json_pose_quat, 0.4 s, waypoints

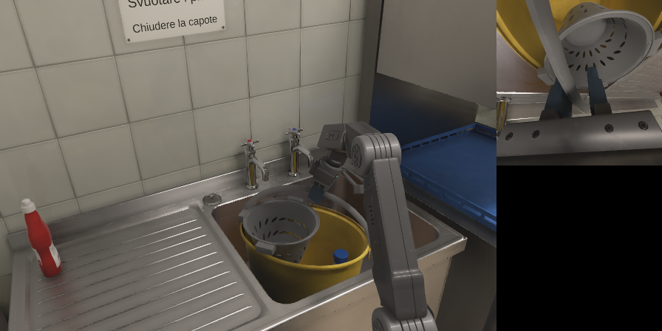R 488 -143 398, 20 30 -93, -60 79 13, 23. Camera -319 418 1038, 81 -35 -48, -42 -91 -5
{"arm": {"position": [0.488, -0.143, 0.398], "rotation": [0.144, -0.301, 0.936, 0.115], "gripper": 0.023}}

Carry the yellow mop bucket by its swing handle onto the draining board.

{"arm": {"position": [0.469, -0.111, 0.404], "rotation": [0.228, -0.316, 0.917, 0.088], "gripper": 0.000}}
